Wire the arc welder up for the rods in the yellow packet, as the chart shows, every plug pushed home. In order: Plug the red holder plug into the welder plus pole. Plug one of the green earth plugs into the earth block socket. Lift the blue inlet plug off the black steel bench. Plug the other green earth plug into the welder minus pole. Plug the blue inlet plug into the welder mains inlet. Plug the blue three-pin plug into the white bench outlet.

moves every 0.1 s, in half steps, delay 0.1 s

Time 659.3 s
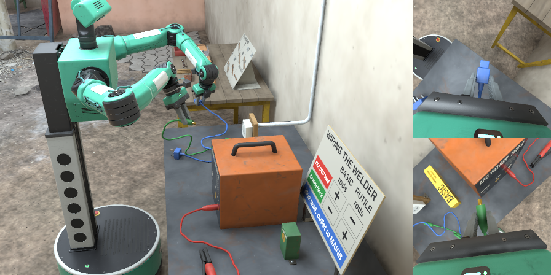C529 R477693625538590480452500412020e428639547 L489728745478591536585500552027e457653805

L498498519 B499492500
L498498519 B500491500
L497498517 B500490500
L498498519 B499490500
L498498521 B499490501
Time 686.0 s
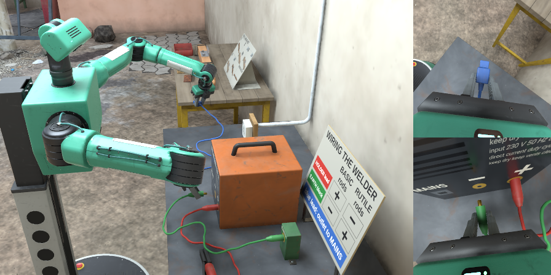C529 R488753584543590504509500400021e479664499 L488729744478591536585500553027e412653745

hold
hold
hold
R508494500
R518492500500502500500
R520494500
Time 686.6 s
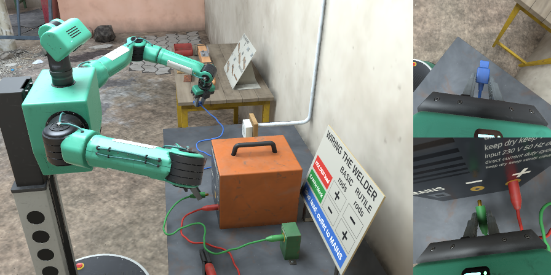C529 R490753584543590504509500400021e479663499 L488729744478591536585500553027e413653745

R518498500
R514500499
R510502498
R508504498
R508502498
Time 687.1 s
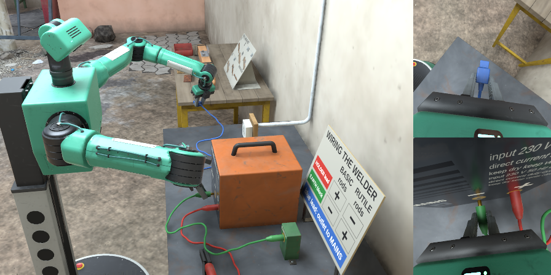C529 R495753584543590503508500400021e479663499 L488729744478591536585500553027e412653745

R508500500
R506498499
R506496499
R508496498
R508496498
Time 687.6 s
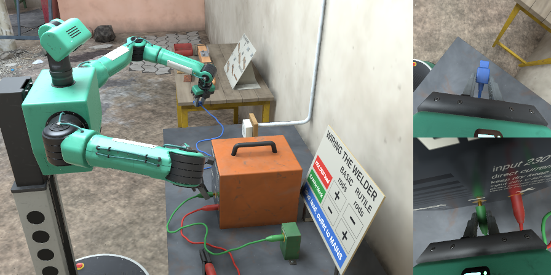C529 R497754584542591503508500400021e479663499 L488729744478591536585500553027e412653745

hold
hold
hold
R506498499
R512498500
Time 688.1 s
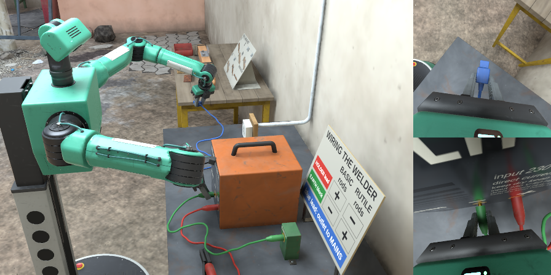C529 R497754584542591503508500400021e479663499 L488729744478591536585500553027e413653745

R518498500501500496500
R523500502500500492500
R527498501
R527498501
R527498501502500500500
